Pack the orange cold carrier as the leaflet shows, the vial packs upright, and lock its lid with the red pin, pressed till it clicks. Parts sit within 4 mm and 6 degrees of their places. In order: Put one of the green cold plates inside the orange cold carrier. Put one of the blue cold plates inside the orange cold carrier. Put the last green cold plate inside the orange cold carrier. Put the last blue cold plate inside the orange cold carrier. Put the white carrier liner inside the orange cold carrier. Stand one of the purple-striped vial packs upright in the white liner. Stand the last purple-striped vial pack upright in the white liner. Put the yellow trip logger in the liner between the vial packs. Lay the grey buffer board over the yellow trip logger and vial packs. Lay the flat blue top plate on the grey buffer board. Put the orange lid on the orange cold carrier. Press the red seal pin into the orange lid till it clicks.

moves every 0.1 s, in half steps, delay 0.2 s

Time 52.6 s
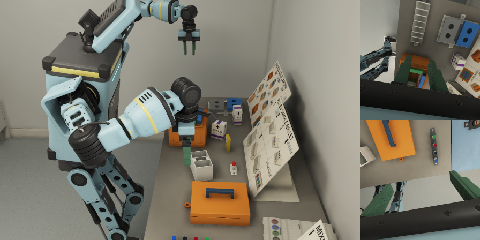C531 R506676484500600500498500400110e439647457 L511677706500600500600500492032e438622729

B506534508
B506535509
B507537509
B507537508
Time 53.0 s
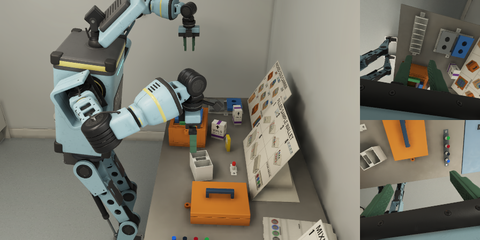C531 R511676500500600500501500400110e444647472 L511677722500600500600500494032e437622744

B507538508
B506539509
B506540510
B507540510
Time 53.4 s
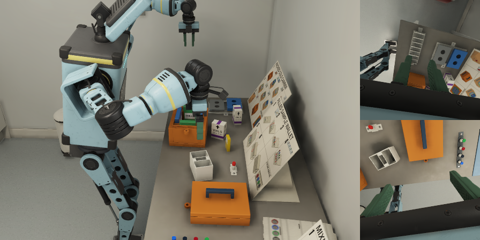C531 R517676519500600500503500400110e451647489 L511677741500600500600500496032e437622761

B507541509
B507541509
B507542509
B507541510
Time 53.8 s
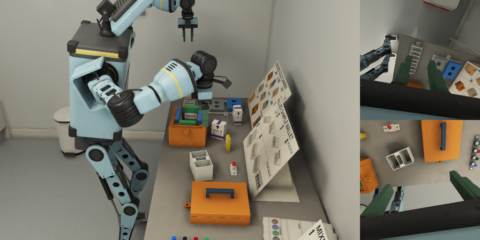C531 R522676540500600500506500400110e457647507 L510677761500600500600500499032e435622779

L500500500 B507541510
B507541510
B507541509
B507540509
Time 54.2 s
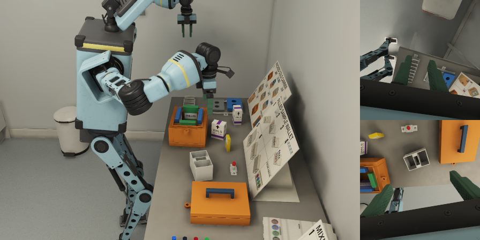C531 R527676561500600500509500400110e463647527 L508677782500600500600500502032e433622797

B507539509
B507538509
B507537508
B506537508
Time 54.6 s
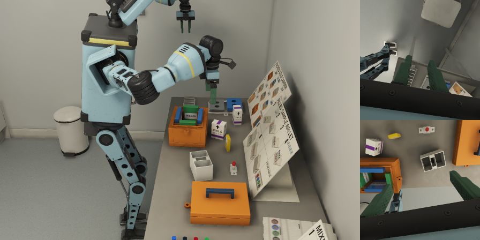C531 R531676581500600500512500401110e468647545 L507677802500600500600500505032e431622815

B506536508
B506534508
B506533508
B506532508
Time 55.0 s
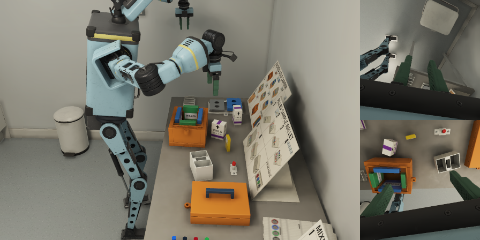C531 R534676600500600500514500401110e472647563 L504677820500600500600500507032e428622831

B505530507
B505528506
B505527506
B504525506
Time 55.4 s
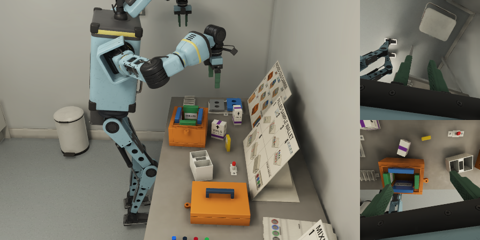C531 R537676617500600500516500401110e476647578 L502677836500600500600500510032e426622845

B504523506
B504521505
B503519504
B503517504
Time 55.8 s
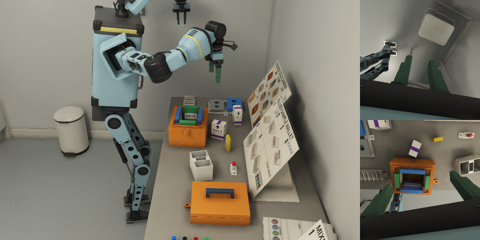C531 R539676630500600500518500402110e478647590 L500677848500600500599500511032e423622857

B503515504
B502513503
B502511502
B502509502
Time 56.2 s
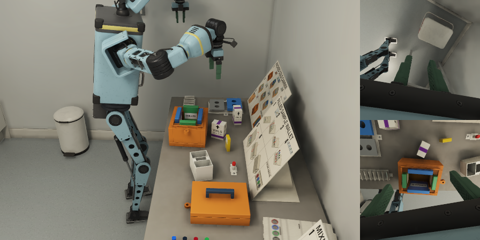C531 R540676639500600500519500402110e480647598 L498677857500600500599500513032e422622864

B501506501
B500503501
hold
hold
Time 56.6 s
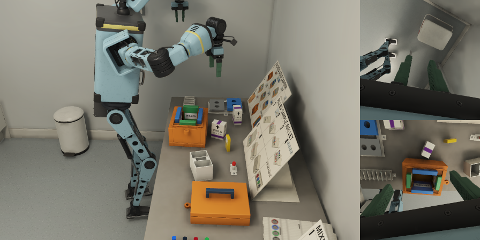C531 R540676644500600500520500402110e480647603 L498677861500600500599500513032e421622868

hold
hold
hold
hold
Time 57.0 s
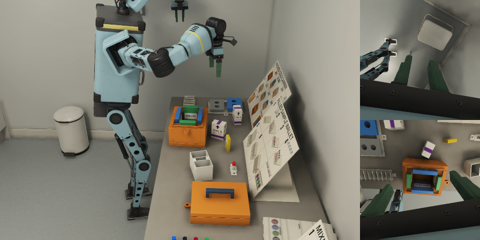C531 R540676644500600500520500402110e480647603 L497677861500600500599500513032e421622868

hold
R511506483500514500460
R522512466500530500460
R532522446500546500460
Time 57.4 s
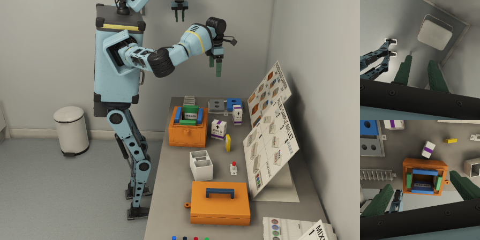C531 R540676644500600500519500402110e480647603 L497677861500600500599500513032e421622868

R536526435500558500460
R534530428500564500466
R531530428500566500500
R527532430500566500500
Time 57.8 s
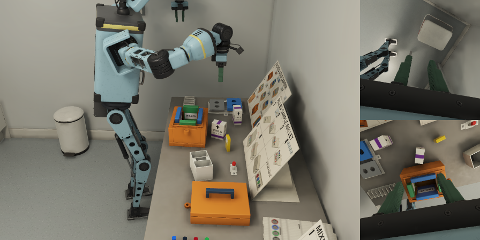C531 R547681632500600500482500402058e480648602 L497677861500600500599500513032e421622868

R522534431500566500500
R516536431500566500500
R512536433500566500500
R506536434500566497500
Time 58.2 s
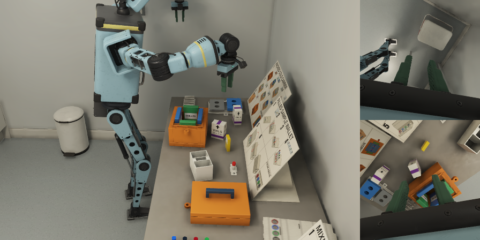C531 R552688617499600500438500422046e480651602 L497677861500600500599500513032e421622868

R501538434498564499500e486504492
R497538436500564500500
R493538438500566500500
R486544440500566500500
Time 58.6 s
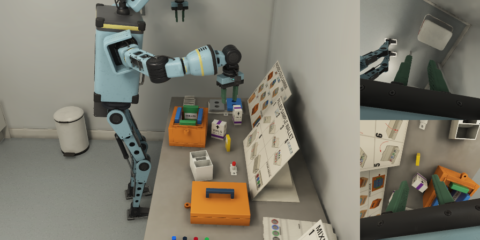C531 R553696602500600500408500460046e478653600 L497677861500600500599500513032e421622868

R480544441501566498500
R475544442501566498500
R470544441500566500500
R467546446500564500500
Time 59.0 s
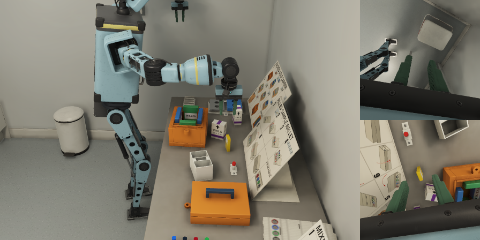C531 R551704591500600500400500502046e474655598 L497677861500600500599500513032e421622868

R462548445500566500500
R455550447500566500500
R450550447500566500500
R446552449500564500500
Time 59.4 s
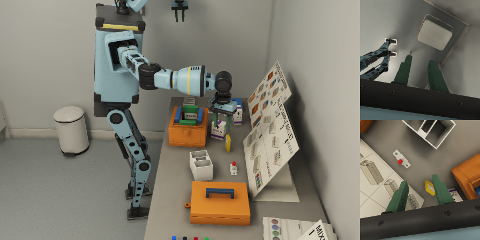C531 R542715578500600500416500555046e468658595 L497677861500600500599500513032e421622868

R442552451500564500500
R438552453500564500500
R438550456500560500500
R448540466500546500500
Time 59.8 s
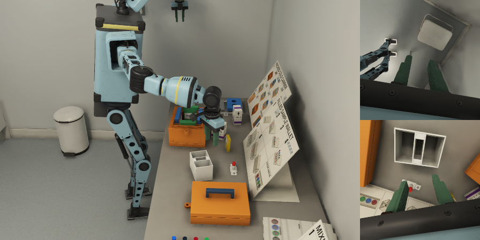C531 R530727567500600500452500588046e459660592 L497677861500600500599500513032e421622868

R462526477500532500500
R482512488500516500500
R495504496500506500500
hold
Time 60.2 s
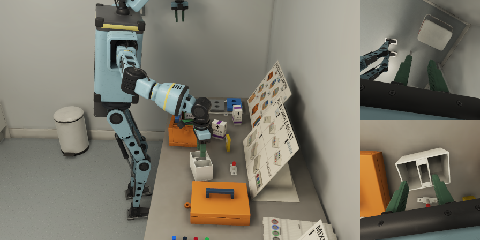C531 R520734560500600500481500598046e452660589 L497677861500600500599500513032e421622868

hold
R502514507500498500500
R503528512
R503538515500498500500
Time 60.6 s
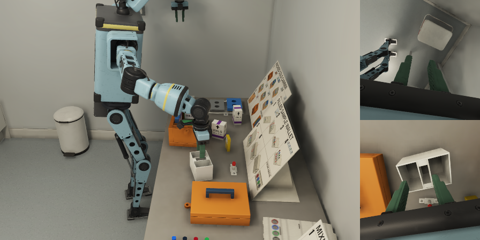C531 R520734560500600500482500598046e451660589 L497677861500600500599500513032e421622868

R502540514
R501538508500498500500
R500534503500498500496
R500528500
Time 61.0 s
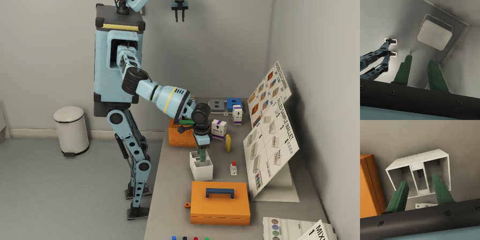C531 R520743563500600500481500598046e453661590 L497677861500600500599500513032e421622868

R500524500498500499496
R500514500
R500504500500500500497
hold
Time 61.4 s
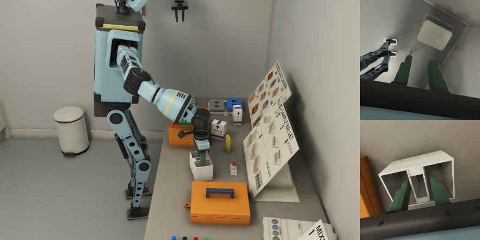C531 R520748563500600500480500598038e455662590 L497677861500600500599500513032e421622868

R500500500500500500496
hold
R498500499500500500496
hold
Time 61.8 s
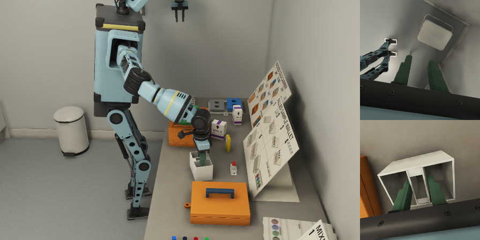C531 R520748564500600500480500598031e455662590 L497677861500600500599500513032e421622868

R500500500500500500496
hold
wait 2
R502478501500500500496
R501454506500502500500
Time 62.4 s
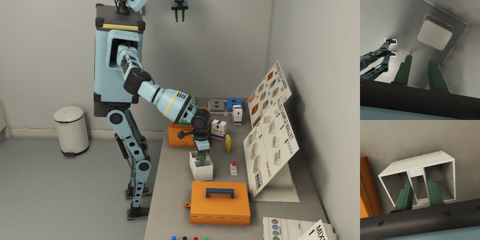C531 R520748563500600500480500598026e455662590 L497677861500600500599500513032e421622868

R495432522500504500500
R492420542500504500500
R490416558500506500500
R489420568500508500500
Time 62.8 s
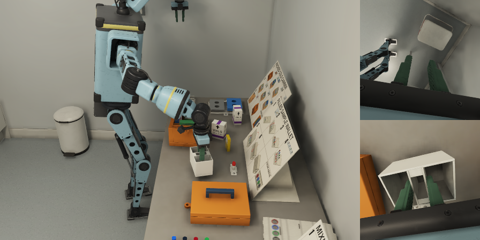C531 R520740566500600500481500598026e451661589 L497677861500600500599500513032e421622868

R490422574502510501500
R489422578502510501500
R488428580502510501500
R487434584501510498500e486504499
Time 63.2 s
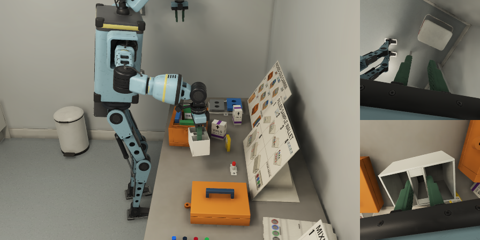C531 R518723579500600499487501599026e442658588 L497677861500600500599500513032e421622868

R485448590503510500500
R485462600502510501500
R485478606502512501500
R486492608502512501500
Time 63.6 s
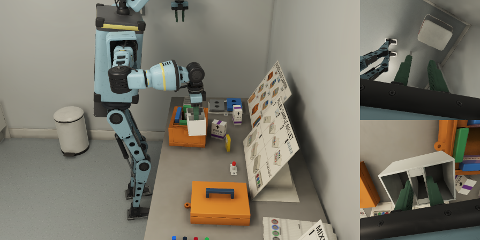C531 R515709597501600500494500600026e439658588 L497677861500600500599500513032e421622868

R484502607502512501500
R484510607502512501500
R485516603503512500500
R487522594503512500500
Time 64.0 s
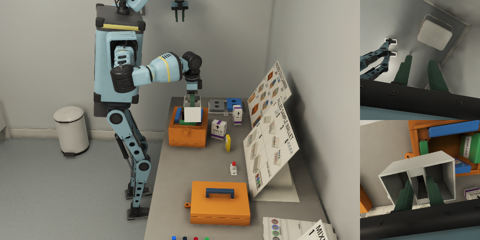C531 R512706620500600499503501600026e442657588 L497677861500600500599500513032e421622868

R489526568500508500500
R494524543500504500500
R497514520
R498504506
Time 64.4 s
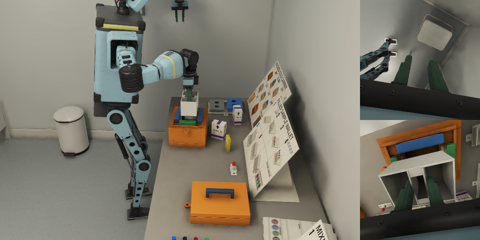C531 R509711639500600499511501599026e450658589 L497677861500600500599500513032e421622868

hold
hold
R501512496
R501524493
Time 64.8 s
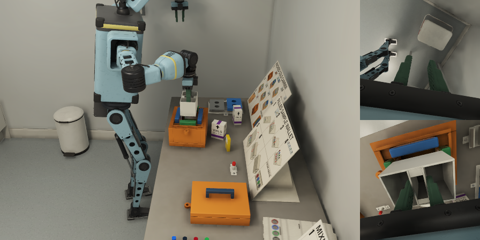C531 R509712641500600500512500599026e452658589 L497677861500600500599500513032e421622868

R498530493
R500528497498500499500
R500528500
R499530502
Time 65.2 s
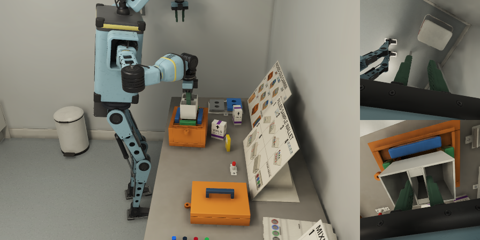C531 R509717640500600500512500599026e451658589 L497677861500600500599500513032e421622868

R500534500
R500540500
R500554500
R500564500
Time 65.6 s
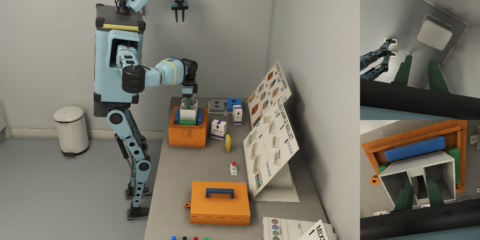C531 R509723640500600499512501599026e452659589 L497677861500600500599500513032e421622868

R500564500
R500558500
R500544500
R500528500
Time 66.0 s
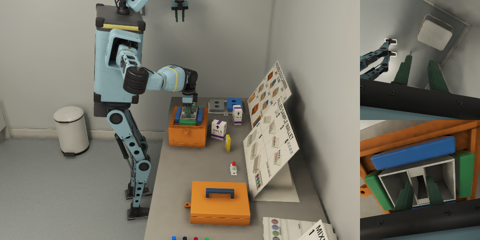C531 R508736640500600499512501599026e454661590 L497677861500600500599500513032e421622868

R500512500
hold
hold
R500500500
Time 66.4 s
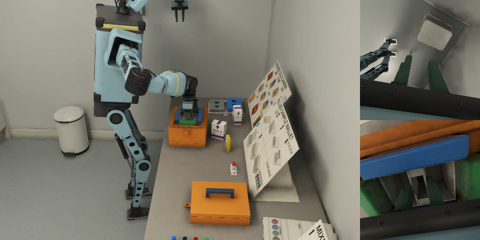C531 R509743640501600499512501599026e456662591 L497677861500600500599500513032e421622868

hold
hold
hold
R500500500500500500510
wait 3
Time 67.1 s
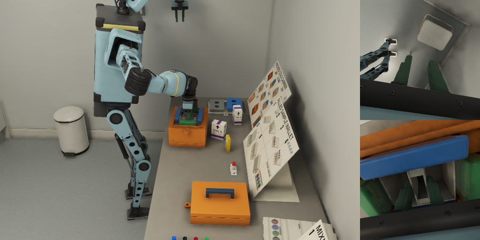C531 R509743640501600499512501599034e456662591 L497677861500600500599500513032e421622868

R500492500
R500474500
R498452499
R498432499
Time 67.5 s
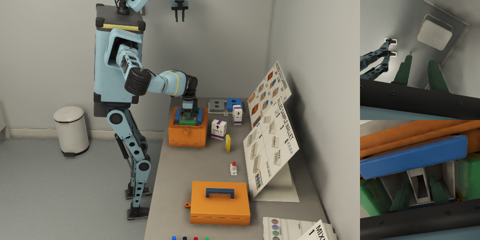C531 R509742640501600499512501599036e456662591 L497677861500600500599500513032e421622868

R507422501500502500500
R525424497500506500500
R550438491500512503522
R580464486502520501500
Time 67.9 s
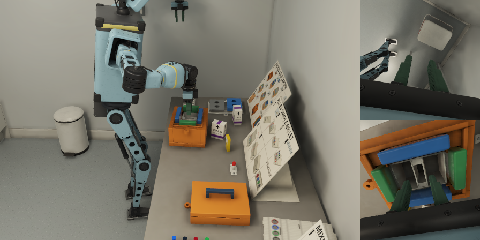C531 R509727640501600499513501599036e453659590 L497677861500600500599500513032e421622868

R596492484502524501500
R600514483500526500500
R598530483500524500500
R589544484500522500500
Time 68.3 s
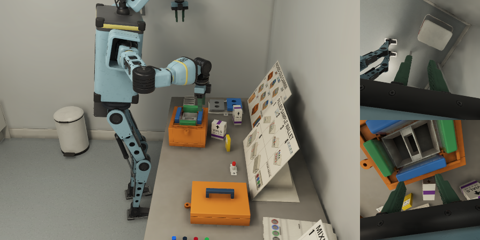C531 R527721637500600500527500596058e462661592 L497677861500600500599500513032e421622868

R577548487500520500500e555516531
R553540491498514499500
R535526494500508497500
R515514497
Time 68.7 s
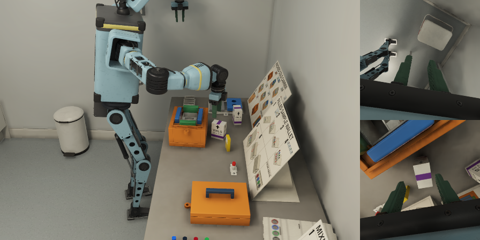C531 R544730634499600500542500591058e475665599 L497677861500600500599500513032e421622868

hold
R498500499498500499500
hold
hold
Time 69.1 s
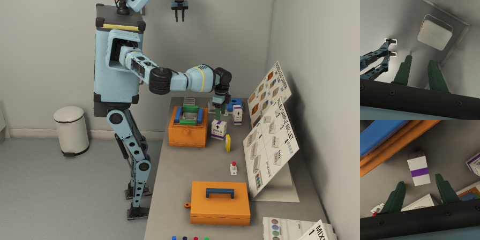C531 R547732633500600500544500590058e479666601 L497677861500600500599500513032e421622868

R498516503
R495534503
R493542505
R495542503500500500497
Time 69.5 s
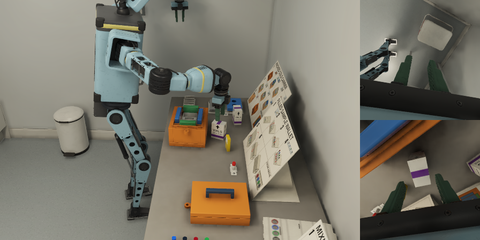C531 R547734634500600500544500590058e478667601 L497677861500600500599500513032e421622868

R499536502
R500528500500500500497
R500514500
R500506500500500500497
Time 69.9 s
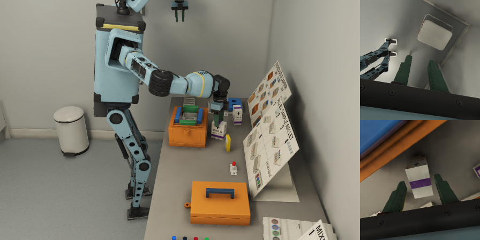C531 R546742634500600500544500590052e479669602 L497677861500600500599500513032e421622868

R500500500
R500500500500500500497
hold
R500500500500500500497
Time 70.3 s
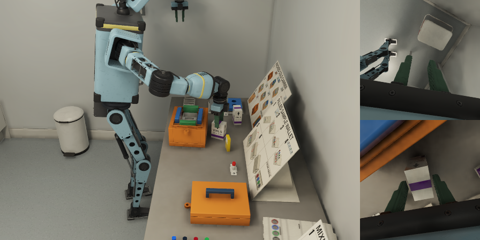C531 R546744634500600500544500590046e479670602 L497677861500600500599500513032e421622868

hold
R500500500500500500497
hold
R500500500500500500497
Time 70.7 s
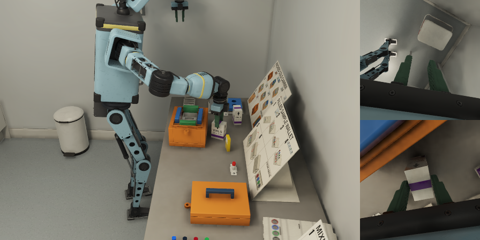C531 R546744634500600500544500590040e479670602 L497677861500600500599500513032e421622868

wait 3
R500480500
R497456500
R494430501500498500500
R488414499
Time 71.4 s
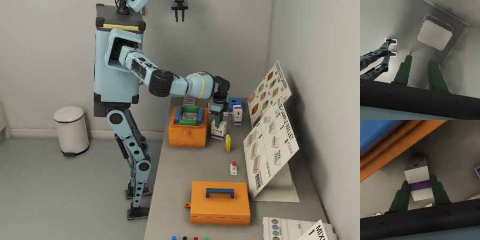C531 R546743634500600500544500590038e479669602 L497677861500600500599500513032e421622868

R481406498500496500500
R476402499500494500500
R474402497500492500500
R468406498500492500500
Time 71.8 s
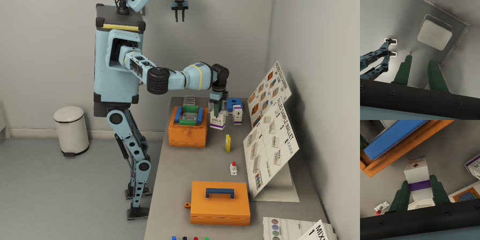C531 R544725634500600500542500591038e476665599 L497677861500600500599500513032e421622868

R451420497500488500500
R433440495502484501500
R414468493502480501500
R405492494500476500500
